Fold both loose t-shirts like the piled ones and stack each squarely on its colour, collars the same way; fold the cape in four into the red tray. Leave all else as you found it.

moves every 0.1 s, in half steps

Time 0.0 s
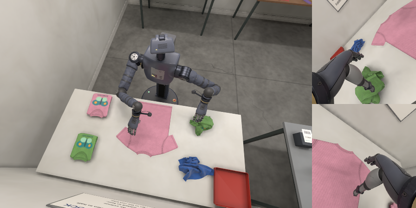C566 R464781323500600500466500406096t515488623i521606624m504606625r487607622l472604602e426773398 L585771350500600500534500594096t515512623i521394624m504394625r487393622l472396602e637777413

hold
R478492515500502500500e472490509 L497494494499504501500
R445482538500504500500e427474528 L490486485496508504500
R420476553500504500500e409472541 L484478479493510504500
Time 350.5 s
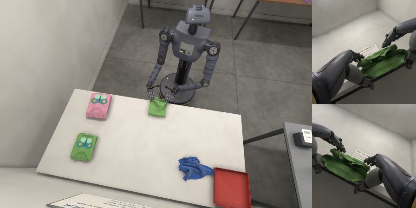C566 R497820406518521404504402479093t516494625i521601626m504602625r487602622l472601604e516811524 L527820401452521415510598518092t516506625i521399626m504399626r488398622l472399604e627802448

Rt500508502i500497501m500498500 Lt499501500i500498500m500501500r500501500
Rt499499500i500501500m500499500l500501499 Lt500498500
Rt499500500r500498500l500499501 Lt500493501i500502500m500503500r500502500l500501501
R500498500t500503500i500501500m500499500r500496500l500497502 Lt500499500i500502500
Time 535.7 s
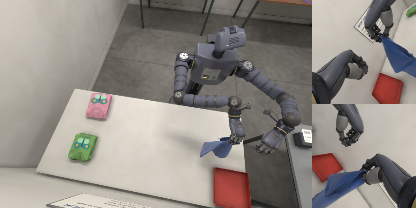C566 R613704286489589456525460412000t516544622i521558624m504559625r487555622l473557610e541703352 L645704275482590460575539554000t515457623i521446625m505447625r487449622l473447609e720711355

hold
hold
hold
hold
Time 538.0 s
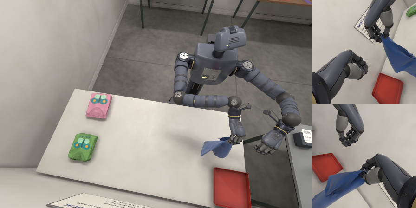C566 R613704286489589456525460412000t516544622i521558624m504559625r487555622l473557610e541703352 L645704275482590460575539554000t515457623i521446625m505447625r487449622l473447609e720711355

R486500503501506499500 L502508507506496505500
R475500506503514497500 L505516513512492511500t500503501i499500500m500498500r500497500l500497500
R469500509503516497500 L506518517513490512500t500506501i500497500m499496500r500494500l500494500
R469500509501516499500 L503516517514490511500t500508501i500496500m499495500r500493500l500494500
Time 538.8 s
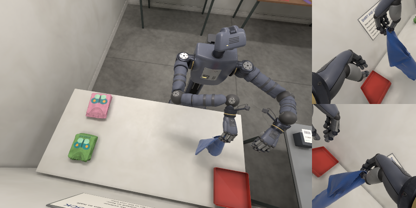C566 R602705289484591462505462407000t516544622i521558624m504559625r487555622l473557610e538702352 L646711281473592472561539569010t515466625i521440625m504440625r487440622l473438609e724714360

R472500509503516497500 L498514517514488511500i500497500m500497500r500497500l500497500
R472500506504516498500e492486503 L496516516514488511500t500504500i500497500m500497500r500497500l500497500
R472500506503516500500e487478505 L496516516513490512500i500497500m500497500r500497500l500497500
R473498508501518499500e487480505 L495516517513490512500t500504500i500496500m500497500r500497500l500497500
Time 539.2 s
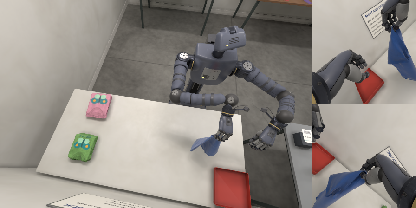C566 R596705290481592466493464407000t516544622i521558624m504559625r487555622l473557610e536700353 L645714284467592478551537578018t514470624i521437625m504436625r487436622l473434609e726715362

R475500509503516497500e490480505 L493514516513490512500m500497500r500497500l500497500
R475500506503516497500e490484505 L491514516514490511500t501504500i500496500m500496500r500496500l500496500
R475500506504516498500e493484504 L492514514514488511500
R475500506504516498500e493482504 L492514514512488511500t500503500i500497500m500497500r500497500l500496500
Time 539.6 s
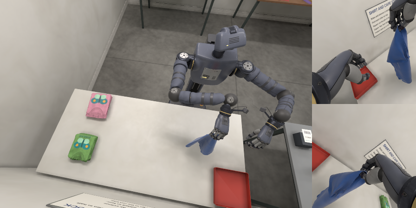C566 R591705292479593471481467408000t516544622i521558624m504559625r487555622l473557610e533696354 L643717288460590485541532585026t515474624i521432625m504432625r487432622l473430609e728716364

R476500508503516497500e493482504 L492514514512490511500t500502500i500498500m500498500r500498500
R478500506501518499500e492480506 L489512514513490512500t500503500i500497500m500497500r500497500l500497500
R478500506501518499500e496484504 L488512513514488511500t500503500
R478500506503516497500e496484504 L488512513514488511500t500504500i500497500m500496500r500496500l500497500
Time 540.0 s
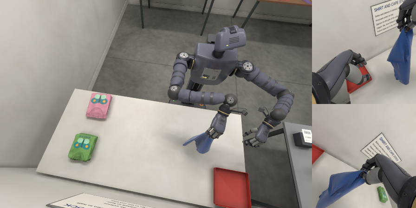C566 R585705294477594475469468410000t516544622i521558624m504559625r487555622l473557610e532693355 L641720291454588490531527591032t515477624i521429625m504429625r487429622l473427609e728717365

R478500506503516497500e496486504 L488512513513490512500i500497500
R478500506504516498500e496486504 L488512513513490512500t500504500i500496500m500496500r500496500l500496500
R480500506504516498500e499484504 L486510512513490510500m500498500r500498500
R482498508503516497500e499484504 L485510510512488511500i500498500m500498500r500498500
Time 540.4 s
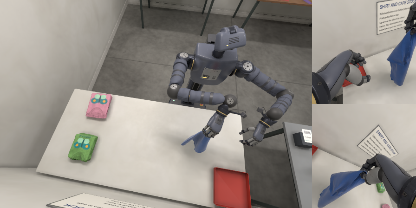C566 R581706295476595480458471414000t516544622i521558624m504559625r487555622l473557610e531689356 L638723294447584495522520596040t515481624i521425625m504425625r487425622l472423609e729718365

R480500506501516496500e497488503 L483510512507488513500l500499500
R480500506500518497500e497490503 L483510512505486513500t500502500i500499500m500499500r500498500l500499500
R482500505500518497500e497482506 L482510513503484511500m500499500r500499500
R483500506501518496500e500472508 L479508513503484511500i500498500m500498500r500499500l500498500
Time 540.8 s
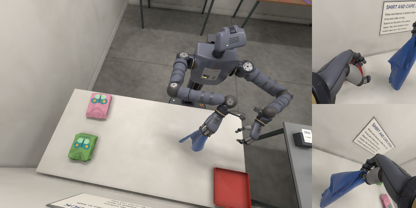C566 R577706296476596484447473420000t516544622i521558624m504559625r487555622l473557610e531687357 L634725296440579492510517598043t515483624i521424625m504424625r487423622l472422609e729719366

R482500508501518496500e499470510 L475508515502484513500
R482500508500518497500e498470511 L472510515502484513500t500501500r500498500l500498500
R482500505500518497500t501506498e499472510 L471508516502484513500i500499500
R482500505501518496500e499474510 L468510517503484511500t500502500i500499500m500499500l500499500
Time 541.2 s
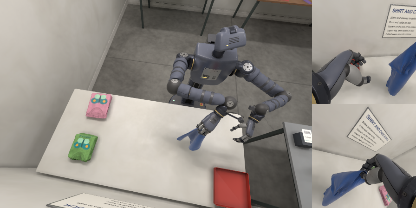C566 R573706298477596487435475428000t516544622i521558624m504559625r487555622l473557610e530680359 L628726299434574486496516599046t515483624i521423625m504422625r487422622l472420609e728722365

R483500506501518496500e500474511 L468510517503484511500
R483500506501518496500e502476510 L465510517502484513500t500502500i500498500m500498500r500499500l500499500
R485500505501518496500i500494499e502478510 L464508518502484513500l500499500
R486500506500516497500e503480508 L462506520503484511500t500502500r500498500l500498500
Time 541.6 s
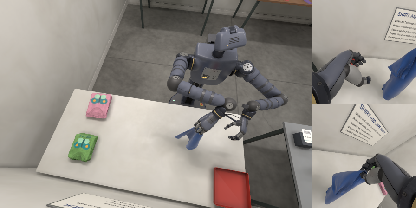C566 R569706299478597491425478437000t516544622i521558624m504559625r487555622l473557610e530675361 L621728302430568479483513598049t514485624i521421625m504421625r487421622l472419609e723726361

R486502506500516497500t501507498m500498499l500499500e503482508 L460508520502484510500e465518470
R485500505500518497500i499494498r500499500e505480510 L457508520500484511500i500499500m500499500
R485500505501518496500m500497499e506482508 L457506520502486513500l500499500
R486500506501518496500t501508497l500499500e504484507 L457508520503486511500t501501500i500498500m500498500r500499500l500499500
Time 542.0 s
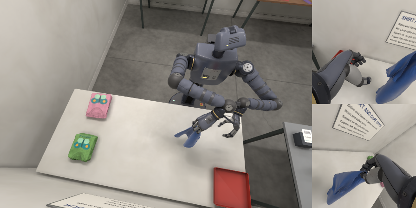C566 R566707300480598494417480448000t515544622i521558625m504558625r487555622l473557610e531671363 L612729306427562471471510595051t514487624i521420625m504420625r487419622l472417609e714731354

R486500506500518497500r500499500e504484507 L454508520503484511500l500499500
R487498505498518496500i500493498e506484508 L453506521502484513500t500502500i500498500r500498500l500499500
R487500505500518494500e507486507 L453506521502484513500
R487500505501518496500e507486507 L451506520502484513500t500502500m500499500r500498500l500498500
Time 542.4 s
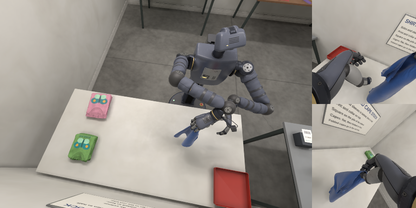C566 R564707302483598496410483459000t516544622i521557625m504558625r487554622l473556610e532668365 L602731310425555463459505591055t515488624i521418625m504418625r487418622l472416609e701737348

R487500505500518497500t501509497e509486505 L450504521502484513500i500499500
R489500503500516497500r500499500l500499500e507488504 L454504520502486510500
R494500503500510497500e506492503 L469502512500490506500
Rm501497499
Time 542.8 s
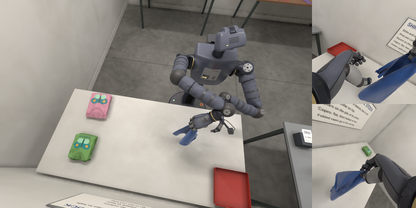C566 R561707302485599498406485470000t516544623i522558625m504558625r487553622l473555610e534665366 L592731314425550456450500586056t515489624i521417625m504418625r487417622l472414609e687741343

Ri499492497 L501500501500500500500
hold
hold
hold
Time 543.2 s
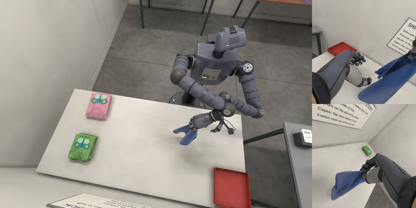C566 R562707302485599498406485470000t516544623i521558625m504557625r487553622l473555610e534665366 L593731314425550456449500586056t515489624i521417625m504418625r487417622l472414609e687741343

R497500500
hold
R499500501
hold
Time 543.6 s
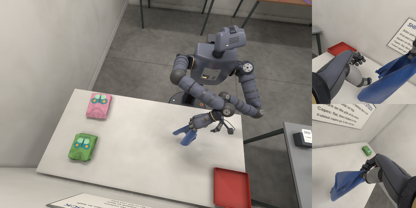C566 R561707302485599498406485470000t516544623i521558625m504557625r487553622l473555610e534665366 L593731314425550456450500586056t515489624i521417625m504418625r487417622l472414609e687741343

hold
R500500500
hold
hold
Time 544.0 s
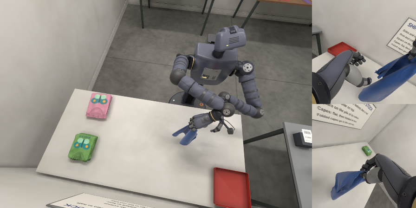C566 R561707302485599498406485470000t516544623i521558625m504557625r487553622l473555610e533665366 L593731314425550456450500586056t515489624i521417625m504418625r487417622l472414609e687741343

hold
hold
hold
hold
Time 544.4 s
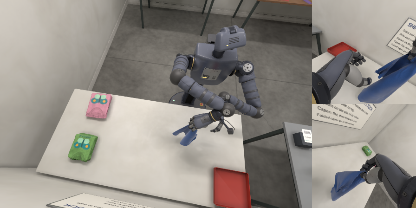C566 R561707302485599498406485470000t516544623i521558625m504557625r487553622l473555610e533665366 L593731314425550456450500586056t515489624i521417625m504418625r487417622l472414609e687741343

hold
hold
hold
hold
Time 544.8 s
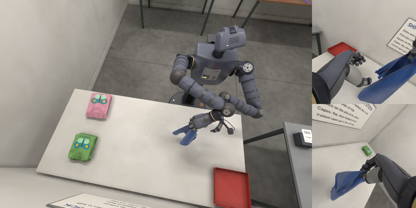C566 R561707302485599498406485470000t516544623i521558625m504557625r487553622l473555610e533665366 L593731314425550456450500586056t515489624i521417625m504418625r487417622l472414609e687741343

hold
hold
hold
hold
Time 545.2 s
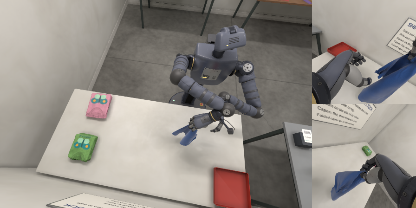C566 R561707302485599498406485470000t516544623i521558625m504557625r487553622l473555610e533665366 L593731314425550456450500586056t515489624i521417625m504418625r487417622l472414609e687741343

hold
hold
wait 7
L487504499499496501500m500499500
L476510499497492503500t500501500i500499500r500499500
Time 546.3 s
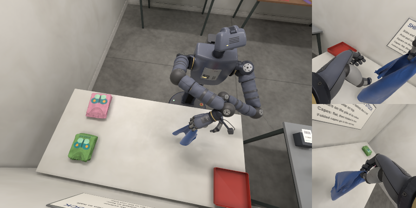C566 R561707302485599498406485470000t516544623i521558625m504557625r487553622l473555610e533665366 L591732314426549454448501585057t515489624i521417625m504417625r487417622l472414609e685741343

L470512499499492504500
L470510499499492504500m500499500l500499500
L472512498497490503500t500501500
L473512499496490504500t500501500i500499500m500499500r500499500
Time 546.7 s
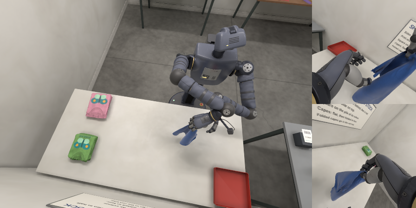C566 R561707302485599498406485470000t516544623i521558625m504557625r487553622l473555610e533665366 L585734313428547449442501582058t515490624i521416625m504416625r487416622l472413609e677744342

L473512499496490504500e462506497
L472510498497490503500t500501500i500499500m500499500l501499500e462502497
L470510499497492503500t500501500e462506500
L470512499499492504500i500499500m500499500r501499500e462508503
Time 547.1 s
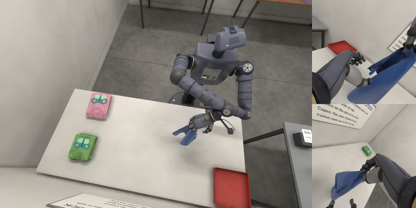C566 R561707302485599498406485470000t516544623i521558625m504557625r487553622l473555610e534665366 L579737312430543443437501577060t515491624i521416625m504416625r487415622l473412609e669746342

L473512499499490504500t500501500
L476510499497490503500
L483508501
hold
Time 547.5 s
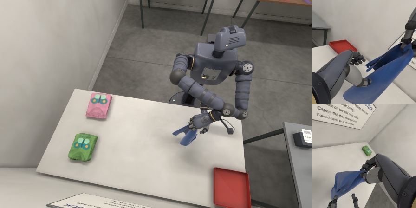C566 R561707302485599498406485470000t516544623i521558625m504557625r487553622l473555610e533665366 L574739312433541439433500574061t515491624i521415625m504415625r488414622l473412609e661747343

L500498500499500501500
L503498500
hold
hold
hold
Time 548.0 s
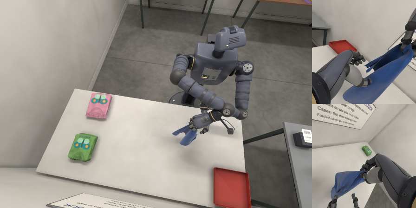C566 R561707302485599498406485470000t516544623i521558625m504557625r487553622l473555610e533665366 L574738312433541438433500574061t515491624i521415625m504415625r488414622l473412609e662748343

hold
hold
L498502493l500501500
L495504485t500499500i500501500r500501500
L494504483m500501500
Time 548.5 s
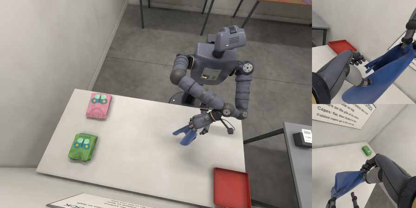C566 R561707302485599498406485470000t516544623i521558625m504557625r487553622l473555610e533665366 L574739310433541438433500574061t515491624i521415625m504415625r488415622l473413609e662748343

L494504483m501500500r500502500l500501500
L494504483t500495500i499503500m500502500
L495504485t500498500i500502500m500502500l500501500e500494497
L495504485t500496500i500503500r500506500l499505500e501492496
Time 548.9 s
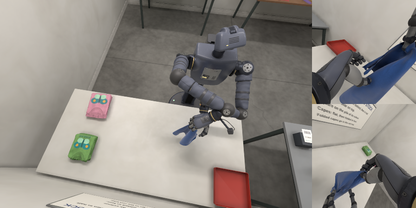C566 R561707302485599498406485470000t516544623i521558625m504557625r487553622l473555610e533665366 L573740306433541438433500574056t515488624i521418625m504417625r488416622l473414609e662747343

L495502485t500501500i500501500m501500500r500502500l499502500
L495504485t500501500m500501500
L495504485t500499500m500501500r499500500l500501500
L497504486t500499500r500499500l500499500
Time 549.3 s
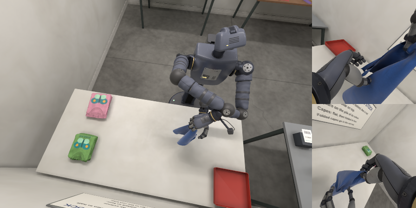C566 R561707302485599498406485470000t516544623i521558625m504557625r487553622l473555610e533665366 L572741303433541438433500574055t515488624i521418625m504418625r488419622l472417609e662747342

L497504486t500496500i500504500m500504500r500504500l500503500
L500504486t500495500i500505500m500505500r500505500l500504500
L502504486i500505500m500505500
L504504490t500496500i500505500m500505500r500504500l500504500
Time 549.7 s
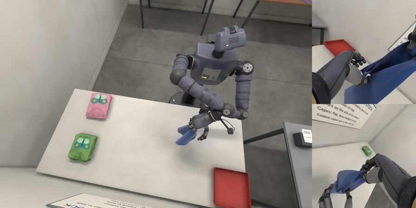C566 R561707302485599498406485470000t516544623i521558625m504557625r487553622l473555610e533665366 L572741300433541438433500574045t515483624i521423625m504423625r488423622l472421609e662747342

Lt500498500i500501500m500501500r500505500l500505500
Lt500493499i500503500m500502500r500505500l500505500
Lt500499500i500501500
Lt500494499i500504500m500503500r500503500l500504500
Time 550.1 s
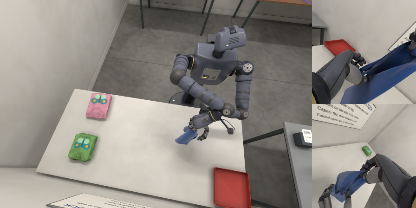C566 R561707302485599498406485470000t516544623i521558625m504557625r487553622l473555610e533665366 L572742300433541438433500574038t515479624i521426625m504425625r488429622l472426609e662747342

Lt500502500i501500500m500501500r500497500l500497500
Lt500501500i500499500
hold
hold
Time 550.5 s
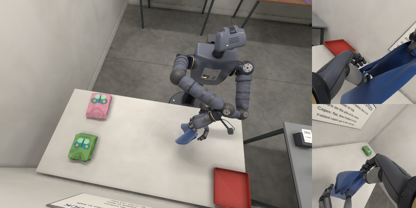C566 R561707302485599498406485470000t516544623i521558625m504557625r487553622l473555610e533665366 L572742300433541438433500574039t515480624i521426625m504426625r488426622l472423609e662747342

hold
hold
hold
hold
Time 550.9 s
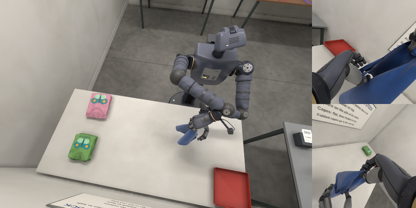C566 R561707302485599498406485470000t516544623i521558625m504557625r487553622l473555610e533665366 L572742300433541438433500574039t515480624i521426625m504426625r488425622l472423609e662747342

hold
hold
hold
hold
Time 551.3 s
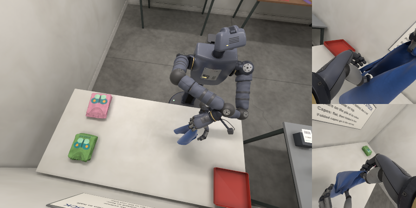C566 R561707302485599498406485470000t516544623i521558625m504557625r487553622l473555610e533665366 L572742300433541438433500574039t515480624i521426625m504426625r488425622l472423609e662747342

hold
hold
hold
hold
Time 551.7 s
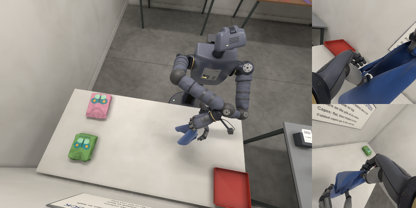C566 R561707302485599498406485470000t516544623i521558625m504557625r487553622l473555610e533665366 L572742300433541438433500574039t515480624i521426625m504426625r488425622l472423609e662747342

hold
hold
hold
hold
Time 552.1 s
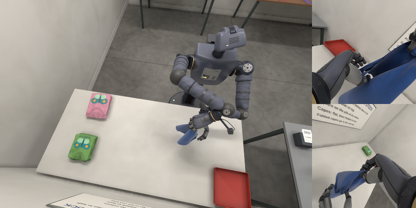C566 R561707302485599498406485470000t516544623i521558625m504557625r487553622l473555610e533665366 L572742300433541438433500574039t515480624i521426625m504426625r488425622l472423609e662747342

hold
hold
hold
hold
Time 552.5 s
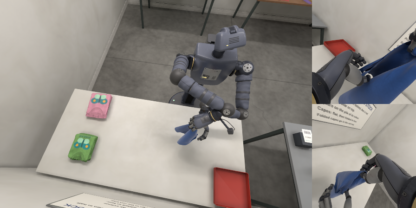C566 R561707302485599498406485470000t516544623i521558625m504557625r487553622l473555610e533665366 L572742300433541438433500574039t515480624i521426625m504426625r488425622l472423609e662747342

hold
hold
hold
hold
Lr500503500l500504500
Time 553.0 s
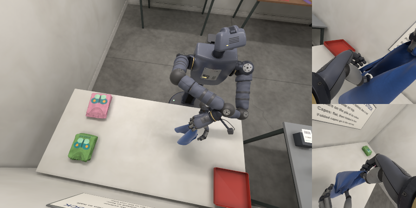C566 R561707302485599498406485470000t516544623i521558625m504557625r487553622l473555610e533665366 L572742300433541438433500574039t515480624i521426625m504426625r488425622l472423609e662747342

Lt500496500i500502500m500501500r500506500l500506500
L499500499t500498500i500503500m500502500r500502500l500502500
Lt500495500r500503500l501503500
Lt500501500i501500500m500500501r500499500l501499500
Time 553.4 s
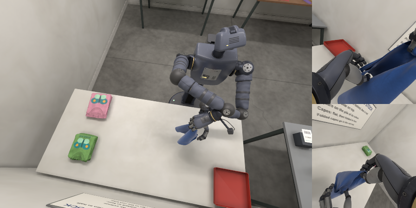C566 R561707302485599498406485470000t516544623i521558625m504557625r487553622l473555610e533665366 L571742299433541438433500574033t515477624i521428625m504428625r488430622l472428609e662747342

Lt500496500i500502500m500501500r500504500l500504500
Lt500499500i500503500m500503500r500501500l500501500
Lt500496499m500502499r500503500l500503500
Lt500501500i499500500r500499500l500499500
Lt500496500i500502500m500501500r500503500l500503500
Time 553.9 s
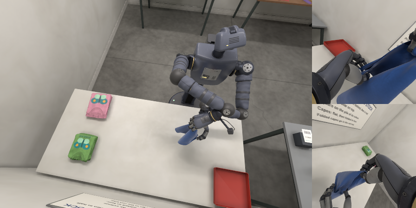C566 R561707302485599498406485470000t516544623i521558625m504557625r487553622l473555610e533665366 L571742299433541438433500574029t515474624i521431625m504430625r488432622l473430609e662747342

Lt500499501i500503500m500504500r500501500l500501500
Lt500497500i500502500m500501500r500503500l500503500
L500498500t500492498i500506499m500503499r500504500l500504500
Lt500499500i500501500m500499500
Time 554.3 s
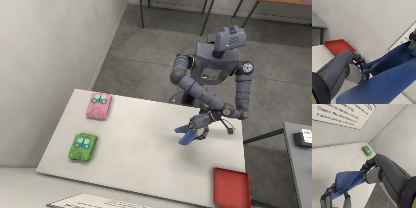C566 R561707302485599498406485470000t516544623i521558625m504557625r487553622l473555610e533665366 L571742299433541438433500574023t515471624i521434625m504432625r488435622l472433609e662747342

Lt500496499i500502499m500501500
L499500499t501493498i500503499m500503500r500502500l500502500
Lt501489497i500506499
L500500500i500505499m500503499
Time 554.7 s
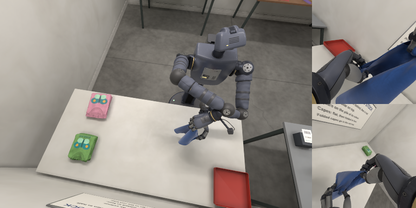C566 R561707302485599498406485470000t516544623i521558625m504557625r487553622l473555610e533665366 L571742299433541438433500574012t516463622i521438624m504434625r488438622l472436609e662747342

Lt500494498i500504499m500503499r500501500l500501500
Lt500496499r500502500l500502500
Li500502500m500502500
L500500500
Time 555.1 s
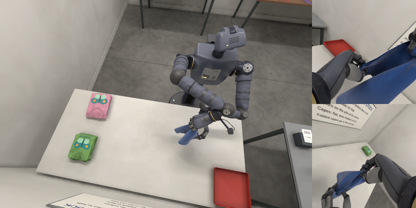C566 R561707302485599498406485470000t516544623i521558625m504557625r487553622l473555610e533665366 L571742299433541438433500574002t516457620i521442623m504437624r488440622l472438609e662747342

Li500502500m500502500r500501500l500501500
L499500499t500498500r500502500l500502500
Lm500502500
Li500502500
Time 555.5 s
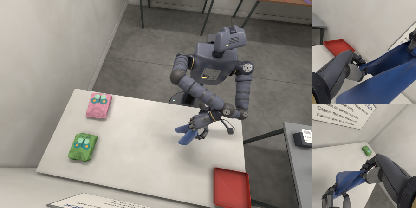C566 R561707302485599498406485470000t516544623i521558625m504557625r487553622l473555610e533665366 L571742299433541438433500574001t516457621i521442624m504439624r488441622l472439609e662747342

L501500499t500497499i500503499m500502500r500501500l500501500
Li500504499r500502500l500501500
Lt500496499l500502500
Lm500501500
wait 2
Lt500496499i499505499m500502500r500501500
hold
R501498501501496501500 L500498500501502499500l500501500
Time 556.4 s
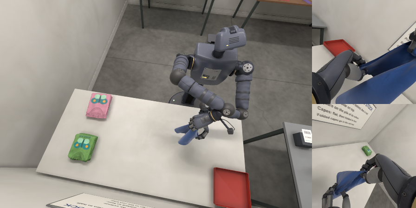C566 R561707302485599498406485470000t516544623i521558625m504557625r487553622l473555610e533665366 L571742299433541438433500574000t516457622i521442625m504441624r488444622l472442609e662747342

R504498498500486503500e500484511 L504498498501510499500t500494498i500506498m500502499r500501500
R507498498499480504500e501472520 L508498497499514499500r500501500l500502500
R508498500499478504500e502468521 L511498497499516499500
R508496500500478506500 L513498495500516497500
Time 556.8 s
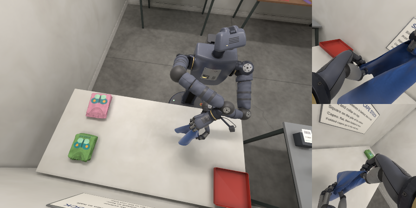C566 R562707302482598496411482458000t516544623i521558625m504557625r487553622l473555610e534661369 L572742298428542445440501580000t516457622i521443625m504442624r488445622l472444609e668746342

R508498500500476506500e496484513 L511496494500516497500
R508498497499476504500 L511496494500516497500
R508498497499478504500 L514498494500516497500e542486499
R511498497499478504500 L517496494499516499500e541484500
